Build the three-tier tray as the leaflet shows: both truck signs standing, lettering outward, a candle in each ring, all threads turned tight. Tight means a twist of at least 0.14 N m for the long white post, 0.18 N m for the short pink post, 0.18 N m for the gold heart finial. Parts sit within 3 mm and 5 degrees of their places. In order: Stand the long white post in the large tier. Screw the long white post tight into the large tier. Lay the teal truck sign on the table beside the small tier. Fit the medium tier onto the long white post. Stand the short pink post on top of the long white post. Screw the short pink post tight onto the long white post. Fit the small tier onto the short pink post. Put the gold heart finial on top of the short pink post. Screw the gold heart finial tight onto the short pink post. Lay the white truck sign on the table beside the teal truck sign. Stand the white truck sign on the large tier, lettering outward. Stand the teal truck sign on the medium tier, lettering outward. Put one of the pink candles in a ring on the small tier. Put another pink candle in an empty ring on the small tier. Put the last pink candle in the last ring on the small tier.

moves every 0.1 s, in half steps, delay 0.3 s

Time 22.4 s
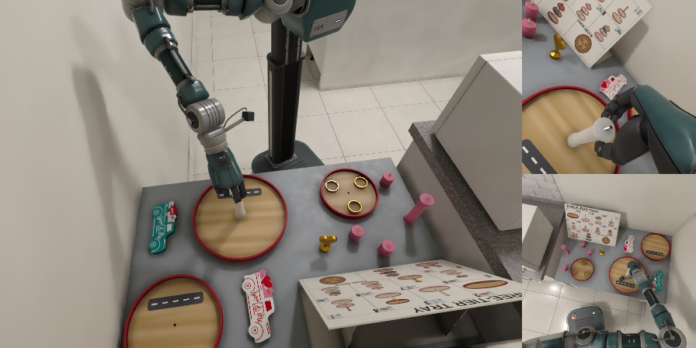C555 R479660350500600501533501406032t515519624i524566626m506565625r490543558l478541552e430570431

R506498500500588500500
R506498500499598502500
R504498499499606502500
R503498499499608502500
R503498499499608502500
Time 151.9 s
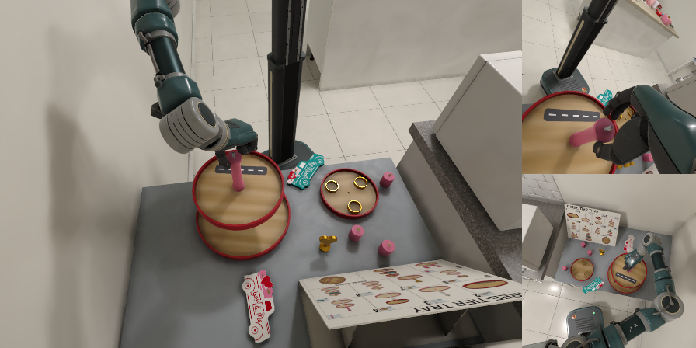C555 R482626353501600500555499583044t516517625i523576626m506577625r490540566l479539560e447555403

hold
Rt499503500i500498500m500498500
Rt499506500i500494500m500495500
Rm500495500
Rt500501500i500494500m500495500
Ri500494500m500495500
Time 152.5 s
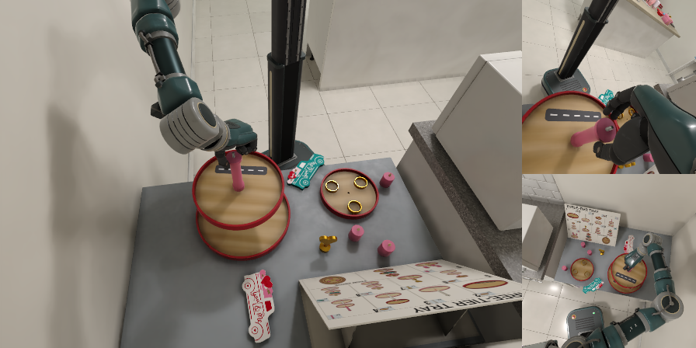C555 R482626352501600500555499583042t515518625i523575626m506576625r490540566l479539560e447555403

Ri500494500m500495500
Ri500499500m500495500
Ri500500499m500497499
Rt501508499i500496499m500499499r500500499
Rt501509499i500494499m500499499r500500497l500500498
Rm500498499
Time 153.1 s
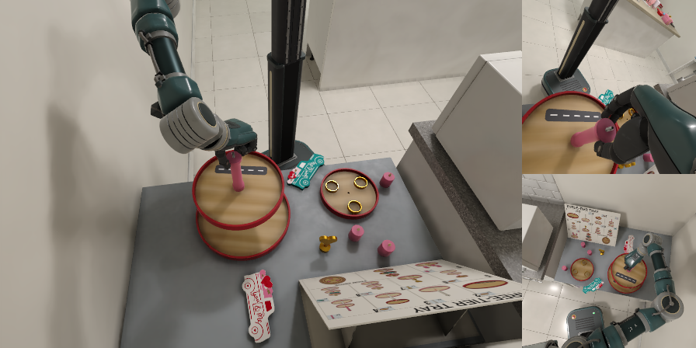C555 R482626353501600500555499583034t515519625i524567626m506568625r490540566l479539560e447555403

R501498503500520500500t500507499m500497499r500500497l501500497
R503500503500546500500r500500497
R503500503500574500500l501500498
R503500503498594499500
R503500503498606499500t502508499r500501498l500501498
R501498503498608499500t502509498m500497499
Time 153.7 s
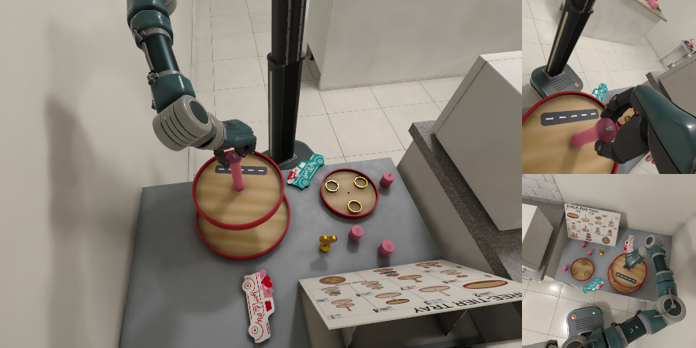C555 R482626352500600500577500564032t514520625i525566626m506568625r490540561l479540556e443553407

R501500503501608498500r500501498l500501498
R501500503501606498500i499495498r500501498
R501498503498594499500t503509499l500500498e477460547
R501498504497576501500
R501500504500564500500
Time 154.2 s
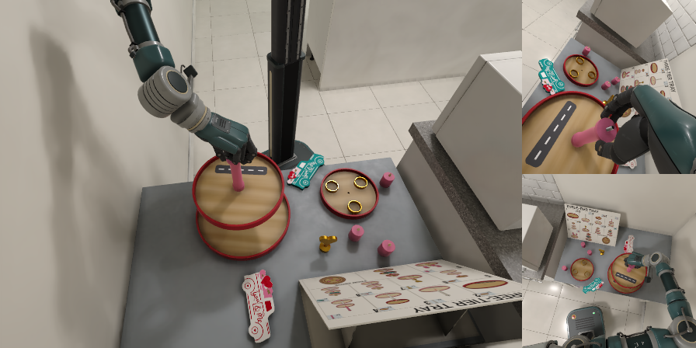C555 R482626352500600500597500474032t514520624i525566626m506568625r490541559l479541553e433540422

R501500504500556500500
R501498504500546500500
R501498504499538502500
R502500507499532502500i498493499m500495499r499501499l500501500e510470491
R504500508500532500500
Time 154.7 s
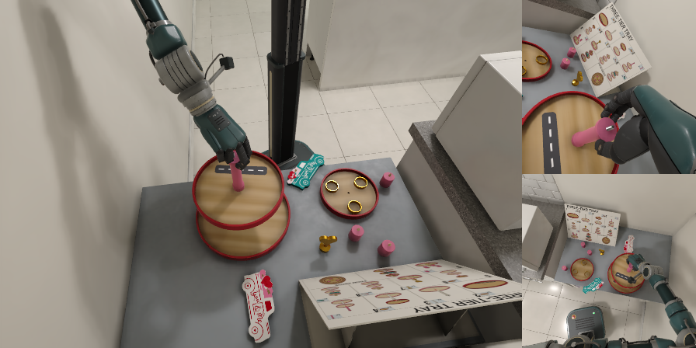C555 R482626352500600500567500426032t515521625i525567625m506568625r490542558l478541552e431531427

R504500508500532500500
R502500505499532502500
R502500507499542502500
R500500506499556502500
R501500504499566502500
